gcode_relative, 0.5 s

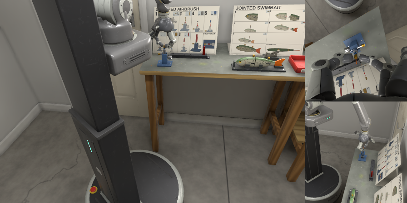R 510 213 937, 0 3 -100, -11 99 3, 15, tips 0 -20 158, 30 124 157, 0 18 160, -30 124 157. Base. Camera -343 -645 1471, 51 60 -62, 73 -68 -7

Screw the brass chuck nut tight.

G91 G1 X-1.0 Y-0.8 Z0.1 A0.2 B0.0 C50.5 S7.1
M100 (thumb) 0.0 4.4 0.0
M100 (middle) 0.0 -4.5 0.4
